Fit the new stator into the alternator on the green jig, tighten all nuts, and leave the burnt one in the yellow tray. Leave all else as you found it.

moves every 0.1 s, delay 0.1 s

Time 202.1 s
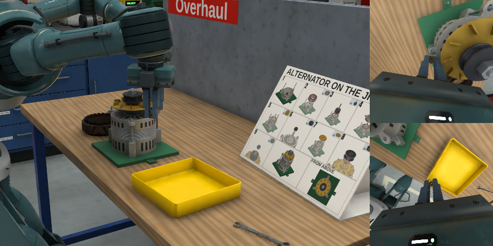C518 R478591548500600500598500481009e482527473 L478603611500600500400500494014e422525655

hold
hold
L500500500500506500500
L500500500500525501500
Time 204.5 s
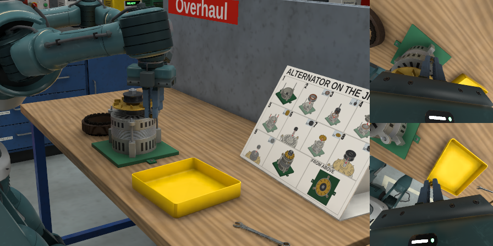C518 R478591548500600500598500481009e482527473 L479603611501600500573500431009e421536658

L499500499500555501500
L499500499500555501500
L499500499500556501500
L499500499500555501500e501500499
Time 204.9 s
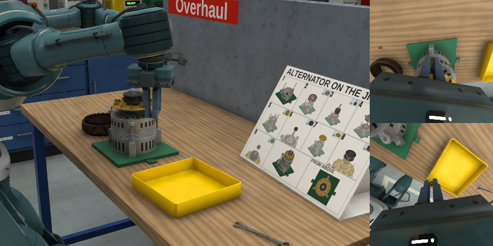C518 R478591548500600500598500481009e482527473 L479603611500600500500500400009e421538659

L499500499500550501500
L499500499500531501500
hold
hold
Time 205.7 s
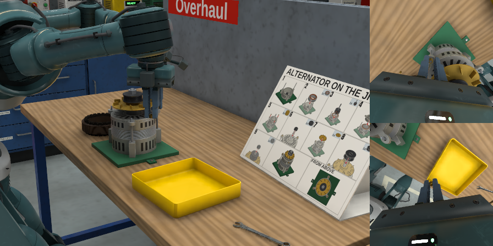C518 R478591548500600500598500481009e482527473 L478603610500600500454500411014e421538659

L500500500500464500500
L500500500500450500500
L500500500500445500500
L500500500500445500500e500494499
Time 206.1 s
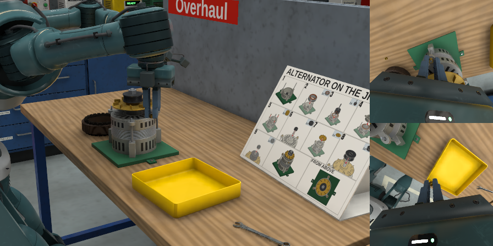C518 R478591548500600500598500481009e482527473 L478603611500600500517500401014e421538659

L500500500500445500500
L500500500500445500500
L500500500501445500500
L500500500501445500500
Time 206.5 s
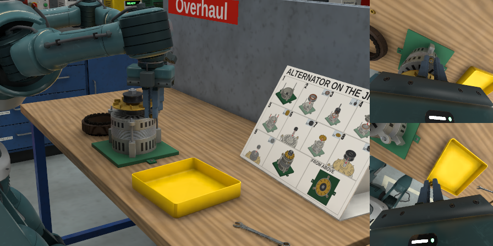C518 R478591548500600500598500481009e482527473 L478603611500600500582500443014e421536658

L500500500500445500500
L500500500500445500500
L500500501500445500500
L500500500500445500500e500494499
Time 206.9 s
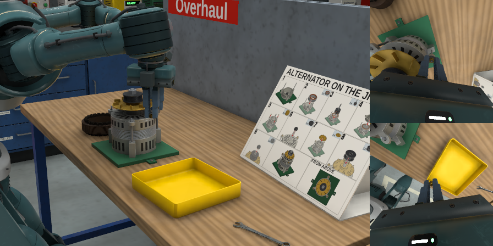C518 R478591548500600500598500481009e482527473 L478603611500600500598500520014e421535658

L500500500500445499500
L500500500501445499500
L500500500501445500500
L500500500500445500500
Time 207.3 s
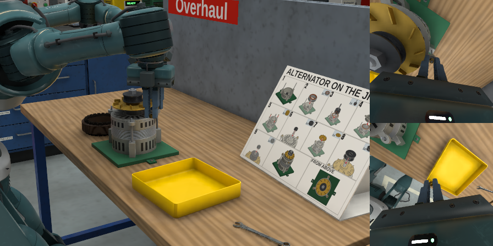C518 R478591548500600500598500481009e482527473 L478603611500600500553500585014e421533657

L500500500500445500500e500493498
L500500501500445500500
L500500500500445500500
L500500500500445500500
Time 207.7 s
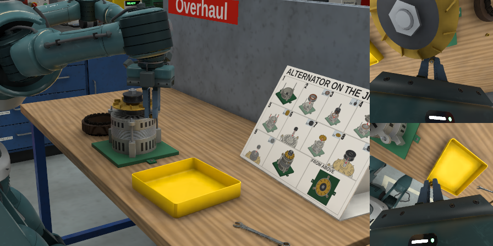C518 R478591548500600500598500481009e482527473 L478603611500600500476500597014e421530657

L500500500501445500500
L500500500501445500500
L500500500500445500500
L500500500500445499500e500491497
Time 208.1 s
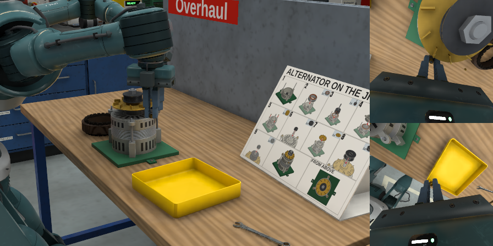C518 R478591548500600500598500481009e482527473 L478603611500600500413500550014e422528656

L500500500500445500500
L500500500500459500500
L500500500500481500500
hold
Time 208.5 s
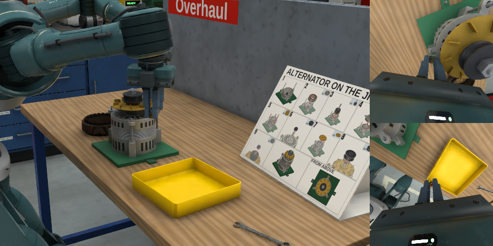C518 R478591548500600500598500481009e482527473 L478603611500600500400500495014e422526655

L500500500500500500500
L500500500500500500486
hold
hold
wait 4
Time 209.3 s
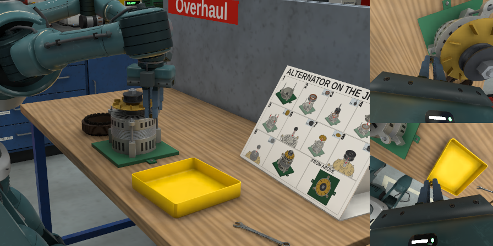C518 R478591548500600500598500481009e482527473 L478603611500600500400500495009e422526655

hold
hold
L500500500500514500500
L500500500500536500500
L500500500500550500500
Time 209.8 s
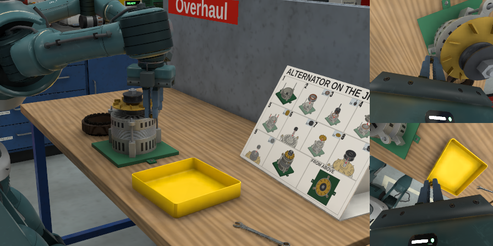C518 R478591548500600500598500481009e482527473 L478603611500600500400500509009e422527655

L500500500500554500500
L500500500500555500500
L500500500500555500500
L500500500500555501500e501503500
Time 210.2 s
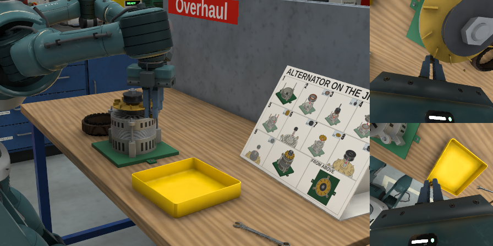C518 R478591548500600500598500481009e482527473 L478603611500600500436500577009e421530657

L500500499500555501500
L500500499500555500500
L500500499500555500500
L500500499500555500500
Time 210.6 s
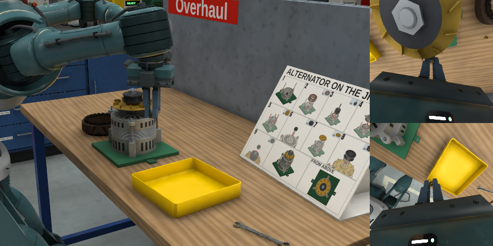C518 R478591548500600500598500481009e482527473 L478603611500600500511500599009e421532657

L500500499500556500500
L500500499500555501500
L500500499500555501500
L500500499500555500500e500501500
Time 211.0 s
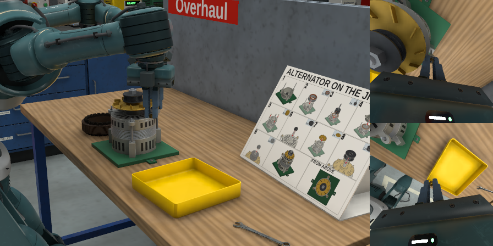C518 R478591548500600500598500481009e482527473 L478603611500600500579500561009e421534658

L500500499500556500500
L500500499500556501500
L500500499500555501500
L500500499500555501500
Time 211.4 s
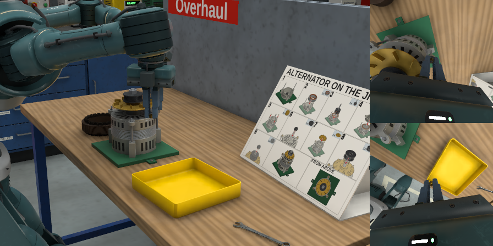C518 R478591548500600500598500481009e482527473 L478603611500600500599500485009e421536658

L500500499500555501500
L499500499499555501500
L499500499499555501500
L499500499500555501500e500501500
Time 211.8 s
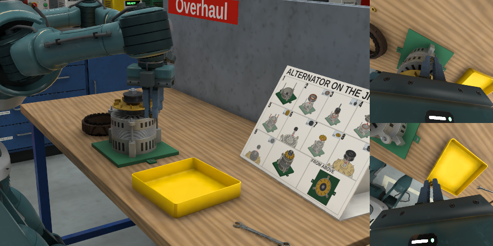C518 R478591548500600500598500481009e482527473 L479603611500600500558500418009e421538659

L499500499500556500500
L499500499500555501500
L499500499500555501500
L499500499500541500500
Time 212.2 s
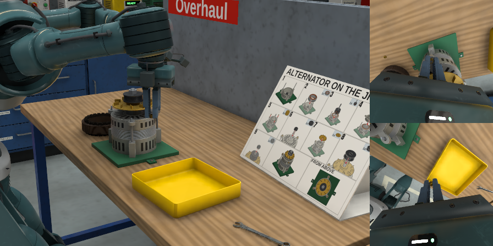C518 R478591548500600500598500481009e482527473 L479603611500600500481500402009e421538659

L499500499500520500500
hold
hold
L499500499500500501510
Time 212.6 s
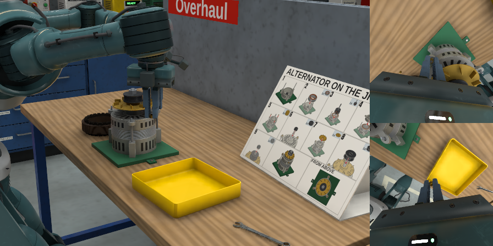C518 R478591548500600500598500481009e482527473 L479603611500600500454500411009e421539659

L499500499500500501505
L499500499500499500500
hold
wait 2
L500500500500495500500
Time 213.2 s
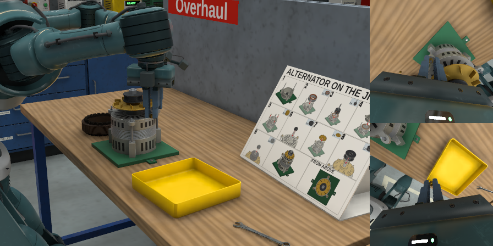C518 R478591548500600500598500481009e482527473 L478603611500600500455500411014e421539659

L500500500500477500500
L500500500500458500500e500494499
L500500500500449500500
L500500500500448500500
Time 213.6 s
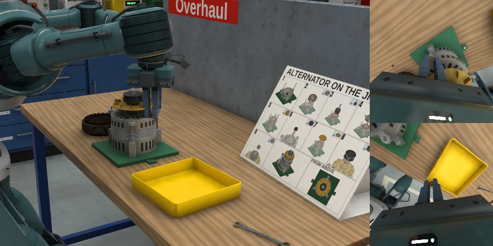C518 R478591548500600500598500481009e482527473 L478603611500600500494500400014e421537658

L500500500500448500500
L500500500500448500500
L500500500500448500500
L500500500500448500500
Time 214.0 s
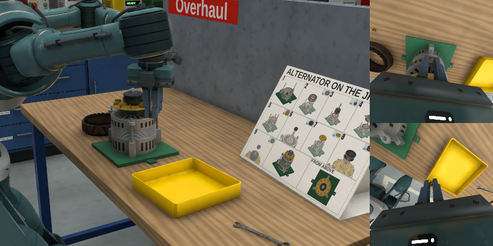C518 R478591548500600500598500481009e481527473 L478603611500600500565500424014e421537658

L500500500501448500500
L500500500501448500500e501494498
L500500501500448500500
L500500500500448500500
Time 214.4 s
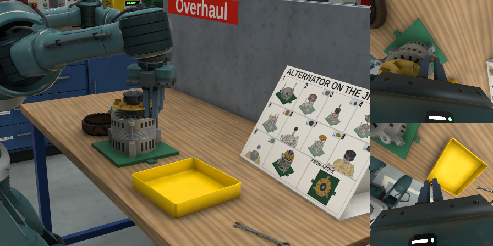C518 R478590548500600500598500481009e482527473 L478603611500600500599500489014e421535658

L500500500500448500500
L500500500500448500500
L500500500500448500500
L500500500501448500500e500492498
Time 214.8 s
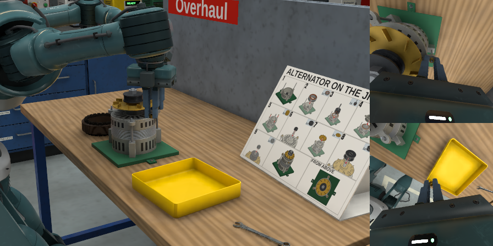C518 R478591548500600500598500481009e482527473 L478603611500600500579501561014e421534658

L500500500501448500500
L500500500500448499500
L500500500500448499500
L500500500500448500500
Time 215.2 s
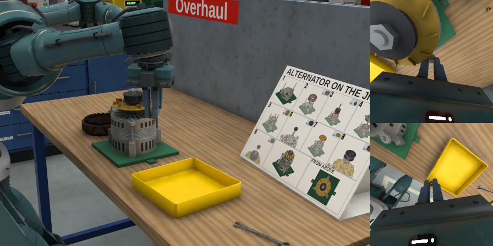C518 R478591548500600500598500481009e482527473 L478603611500600500515500599014e421531657

L500500500500448500500
L500500500500453500500
L500500500500471500500
hold
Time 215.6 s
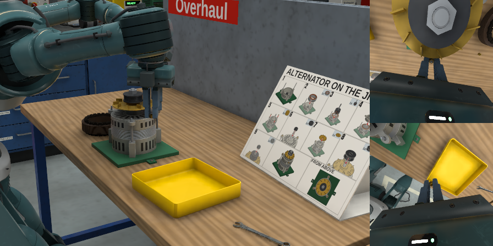C518 R478591548500600500598500481009e482527473 L478603611500600500448500585014e421530657

hold
L500500500500500500486
hold
hold
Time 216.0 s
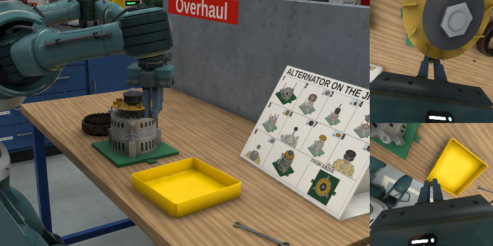C518 R478591548500600500598500481009e482527473 L478603611500600500445500583010e421530657

hold
hold
L500500500500514500500
L500500500500535500500
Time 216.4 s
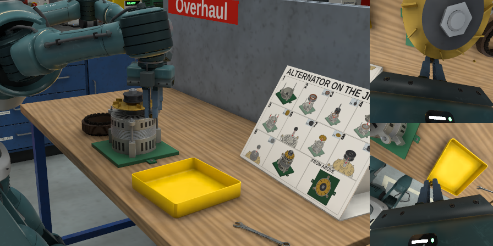C518 R478591548500600500598500481009e482527473 L478603611500600500451500587009e421530657

L500500500500548500500e501503500
L500500499500552500500
L500500499500552500500
L500500499500553500500
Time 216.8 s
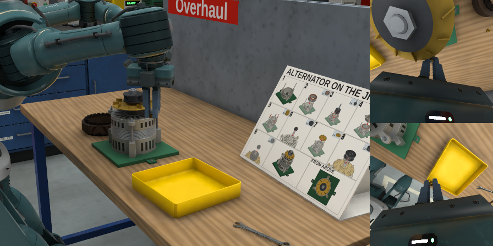C518 R478591548500600500598500481009e482527473 L478603611500600500521500598009e421532657

L500500499500553501500
L500500499500553501500
L500500499500553500500e500501500
L500500499500553500500
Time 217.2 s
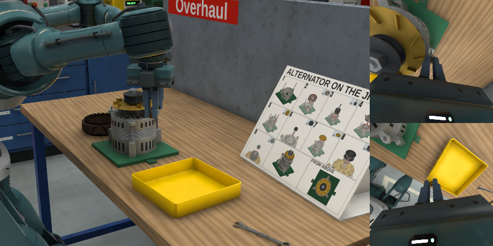C518 R478591548500600500598500481009e482527473 L478603611500600500583500555009e421534658

L500500499500553501500
L500500498500553500500
L500500498500553500500
L500500498500553501500
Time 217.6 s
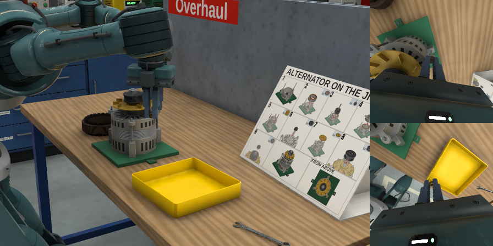C518 R478591548500600500598500481009e482527473 L478603611501600500598500481009e421536658

L499500498500553501500
L499500498500554501500
L499500498500554501500e500501500
L499500498500553501500
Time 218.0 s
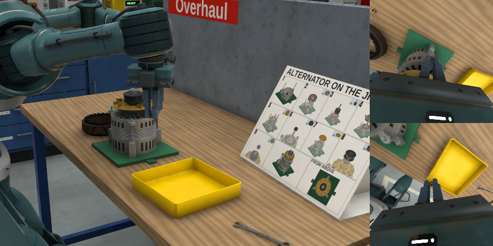C518 R478590548500600500598500481009e482527473 L479603611500600500557500418009e421537659

L499500499500552501500
L499500499500553501500
L499500499500540501500
L499500499500519501500
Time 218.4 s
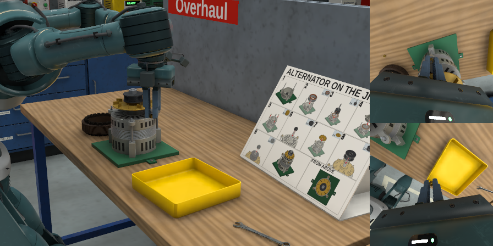C518 R478591548500600500598500481009e482527473 L479603611500600500490500400009e421538659

hold
hold
L499500499500500500510
L499500499500500500505
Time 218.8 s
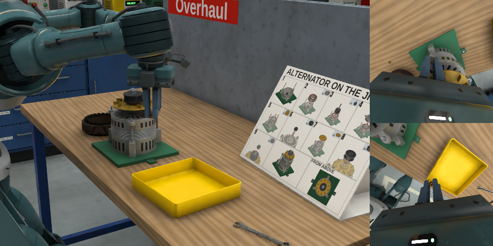C518 R478591548500600500598500481009e482527473 L479603611500600500486500401011e421538659

hold
hold
L500498500
L500489500
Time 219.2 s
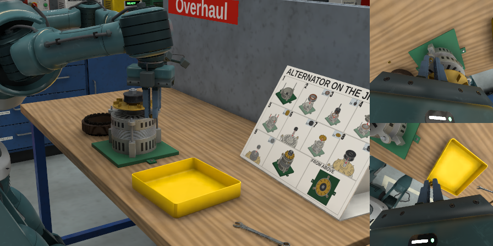C518 R478591548500600500598500481009e482527473 L478603611500600500486500401014e421538659

R499500502 L500482501500496500500
R495500509500497500500 L500482506500482500500
R491501519500494500500 L500487511500467500500e495490504
R486502530500491500500 L501495517500456500500e493492506
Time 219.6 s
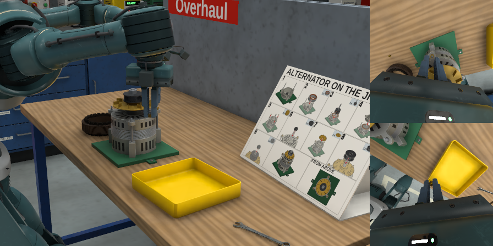C518 R476591552500600500599500485009e483526477 L478596613500600500511500401014e420534660

R482503537500489500500 L500501520500452500500e492496508
R479503542500487500500 L499505522500450500500e491498509
R478503543500487500500 L498507521500450500500e491499509
R479502540500487500500 L496509520500450500500e490502510
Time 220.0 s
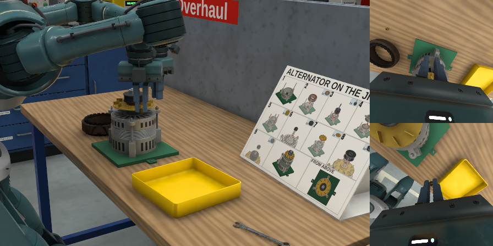C518 R468592569500600499600500502009e488524498 L478598622500600500574500433014e416533663

R482502536501489500500 L495509519500450500500
R487502527501492500500 L493509519501450500500
R492501518501495500500 L493509518501450500500
R496500508500497500500 L492509517500450500500
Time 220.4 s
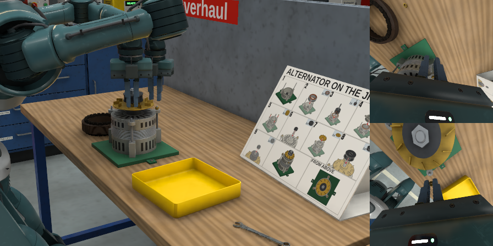C518 R462593581500600500599500515009e488524511 L476602630500600500600500499014e412534667

L491510517500450500500
L490510517500451500500e488499509
L490510516500451500500
L489510515501450500500
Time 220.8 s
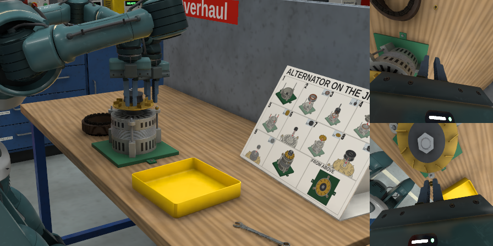C518 R462593582500600500599500516009e488524512 L472606637500600500575500566014e407535671

L488511515501450500500
L487510515500450500500
L487510515500450500500
L487510514500449500500e488500507
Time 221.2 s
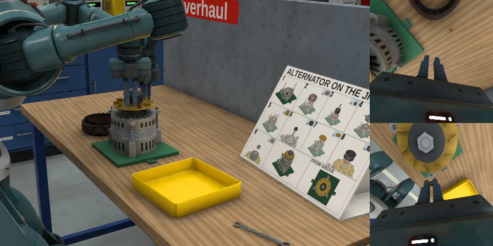C518 R462593582500600500599500516009e488524512 L467610643500600500512500599014e401536675

L487510514500449500500e487499507
L487509514501450500500e486499507
L487510514501451500500
L487510515500450500500
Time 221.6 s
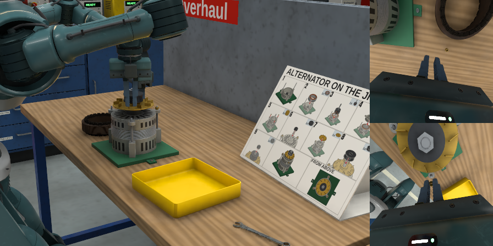C518 R462593582500600500599500516009e488524512 L461614649500600500442500581014e395536678

L488510515500450500500
L488510515500450500500
L488509515500452500500e488502505
L490508514500457501500e490501504
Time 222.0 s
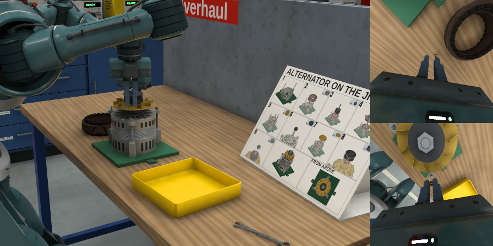C518 R462593582500600500599500516009e488524512 L456619656500600500402500522014e390538681

L493506511500466500500e494499502
R500501500 L496503507500481500500e497500501
L499500502500493500500e500500500
hold
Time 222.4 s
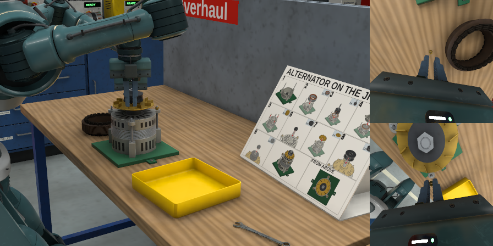C518 R462593582500600500599500516009e488524512 L454620659500600500401500490014e388538682

hold
hold
R500506500 L501510500500501500504
R499512500 L502520499
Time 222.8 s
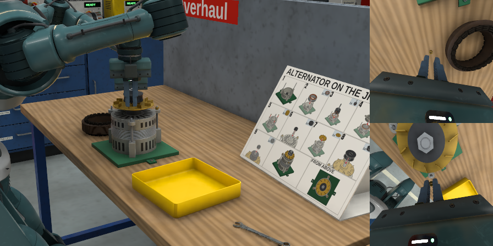C518 R462594582500600500599500516009e488524512 L454622659500600500400500490017e388538682

R499514500 L501526499
R500513500 L500525500
R500511500 L500520500
R500508500 L500514500
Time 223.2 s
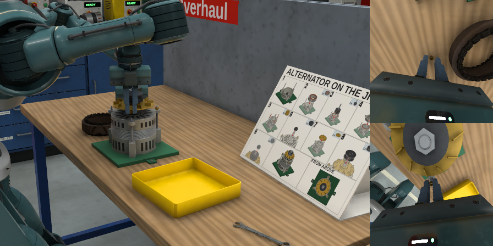C518 R461599582500600500599500516009e489527513 L455632659500600499400500490018e391543681

R501505500
R500503500 L500502500
R500503500
R500503500
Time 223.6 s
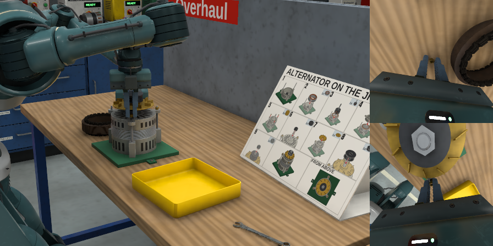C518 R461601582500600500599500516009e489528514 L455633659500600500400500490018e391544681

R500504500
R500505500
R500505500
R500505500
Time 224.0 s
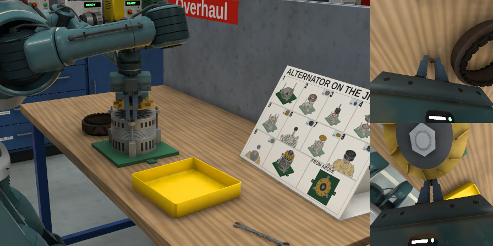C518 R461603582500600500599500516009e489529514 L455633659500600500400500490018e391544681

hold
hold
L500500500500501500482
hold
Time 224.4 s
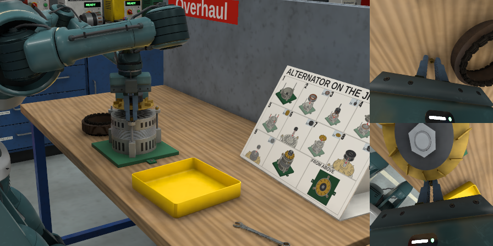C518 R461603582500600500599500516009e489530514 L455633659500600500400500491012e391544680

hold
hold
R500502499500504501500e499498501 L500499500
R500502499500523500500e499496501 L500492500
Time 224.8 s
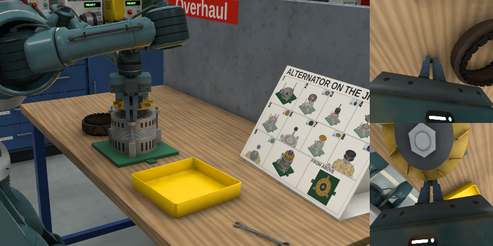C518 R461603582500600500599500514009e489529514 L455633659500600500400500491009e391544681

R500502499500543500500 L500482499500502500500
R500502499500554500500 L498470497500515500500
R500502499500556500500e499496501 L494461494500530500500
R500502499500556500500 L488458488500538500500
